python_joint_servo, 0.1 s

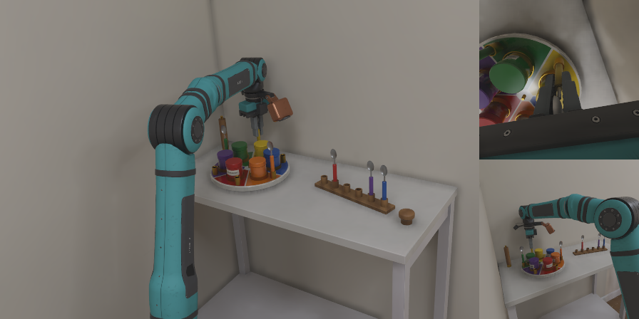R joints 25 14 82 0 84 121, 735 -316 962, 0 0 -100, 56 -83 0, 10. Base. Camera -1040 -204 1690, 91 -2 -42, -7 -99 -11
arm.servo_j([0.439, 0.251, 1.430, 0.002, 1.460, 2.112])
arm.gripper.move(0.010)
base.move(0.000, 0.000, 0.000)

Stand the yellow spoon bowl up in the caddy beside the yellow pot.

arm.servo_j([0.438, 0.252, 1.456, 0.002, 1.431, 2.112])
arm.gripper.move(0.000)
